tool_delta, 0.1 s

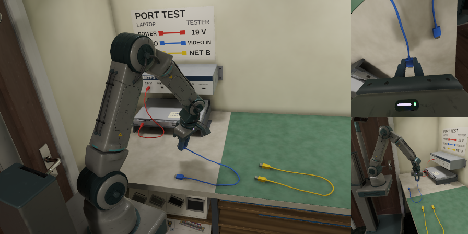R -35 695 989, -24 96 18, -61 -1 -79, 20. Camera 781, -5 49 87, 100 9 0

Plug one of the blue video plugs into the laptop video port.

R464483499509500531481
